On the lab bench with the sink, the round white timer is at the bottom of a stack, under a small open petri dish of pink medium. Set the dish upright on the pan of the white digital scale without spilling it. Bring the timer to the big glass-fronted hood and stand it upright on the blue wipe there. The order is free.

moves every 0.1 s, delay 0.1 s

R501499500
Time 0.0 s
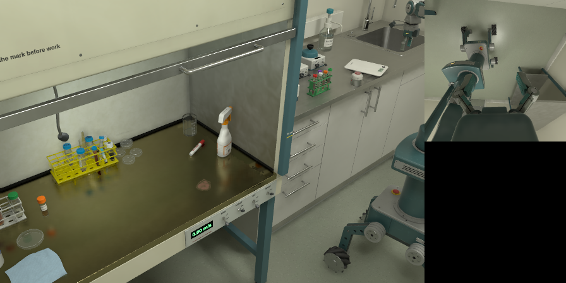C533 R739693752500600501569500572070

B501495500
B505483500
B509467500
R504500504 B513455500
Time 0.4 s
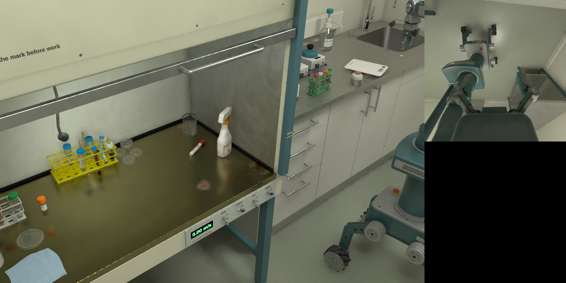C533 R741693757500600501569499572069

B514450500
B513454500
B509466500
B505484500
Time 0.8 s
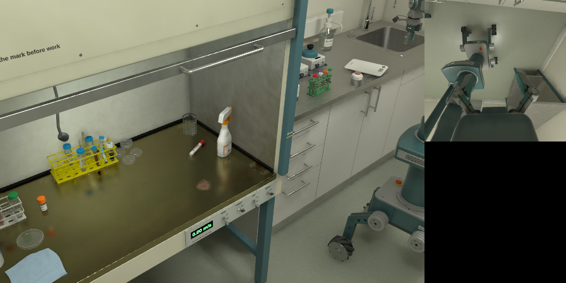C533 R752694776499600500569500572069

hold
hold
hold
hold
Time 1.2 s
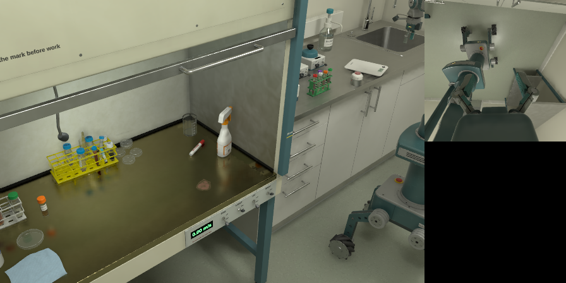C533 R751693776500600501569500572069

hold
hold
hold
hold
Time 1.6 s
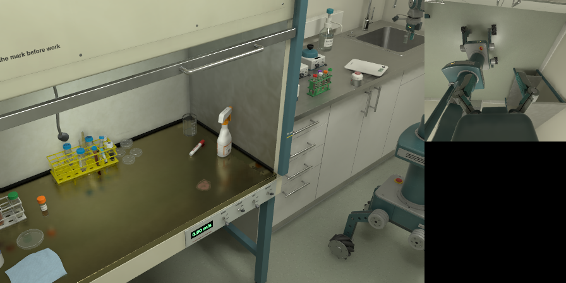C533 R752693777500600501569500572069

hold
R500499500500500500480 B500500500
R495501501
R489505503
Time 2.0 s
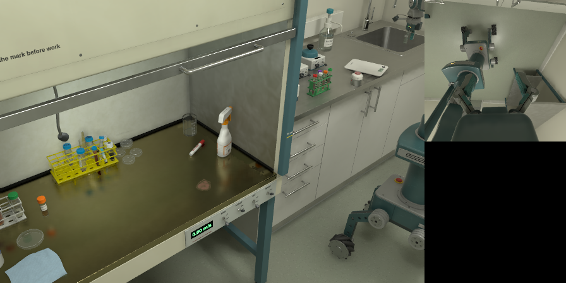C533 R752694777500600500569500572065

R478511506
R468516508
R461520511
R457522512
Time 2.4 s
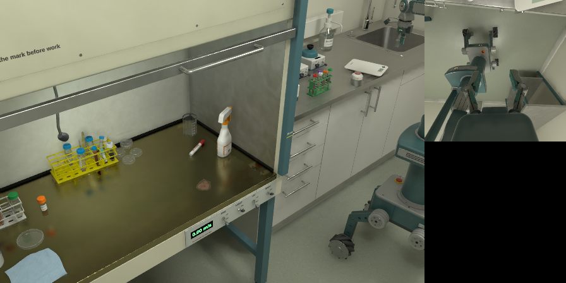C533 R741699780500600500569500572049

R455523513
R455523513
R455523513
R456523512
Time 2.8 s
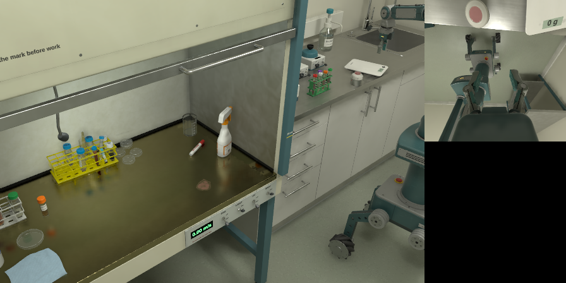C533 R721710786500600500569500572049

R458525512500501500500
R461528511
R473528507
R485526504
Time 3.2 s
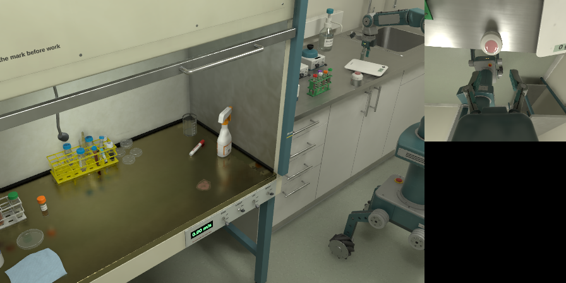C533 R703722791501600500570500572049

R495521502
R500515500
R501506499
hold
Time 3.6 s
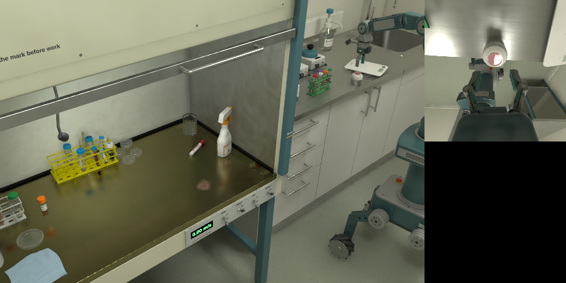C533 R701730792500600500570500572049

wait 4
R502498500
R502497499
hold
hold
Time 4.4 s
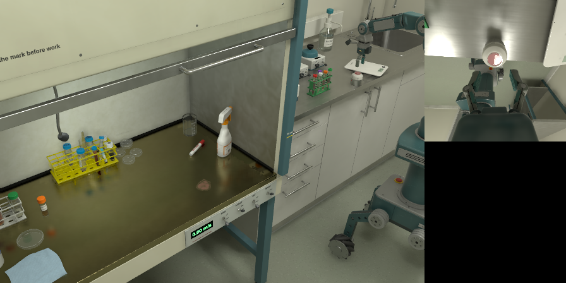C533 R701730792500600500570500572049

R501499500
R501500500
R500505500
R499511500500499500500
R499519500
